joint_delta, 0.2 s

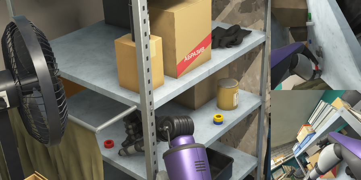R joints 98 36 -38 141 -137 69 -46, 470 0 581, 18 98 -2, 89 -15 43, 168, tips 26 -18 216, 37 182 218, 7 183 219, -22 184 213, -49 181 180. L joints 44 41 -20 119 41 -73 -45, 869 400 22, 73 34 -59, -42 91 0, 12, tips 27 -54 217, 28 -109 219, 10 -76 130, -17 -70 116, -37 -68 105. Torso joints 429. Camera -22 1513 1040, 52 -71 -47, -83 -55 -8

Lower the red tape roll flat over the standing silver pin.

R499501500500500499500500 L511489491500471486518515t499513500i500486500m499500500r500500499l500500500
